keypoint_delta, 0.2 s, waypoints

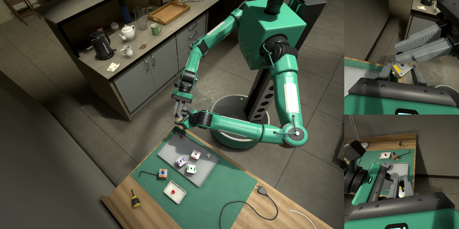R -47 760 544, -36 56 -75, -90 1 44, 15. L -38 821 545, -61 63 48, 62 -1 79, 54. Camera 1735, -8 81 57, 100 10 0

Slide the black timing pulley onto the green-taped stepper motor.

R534496517508484490532484472 L513500480454500458495500456
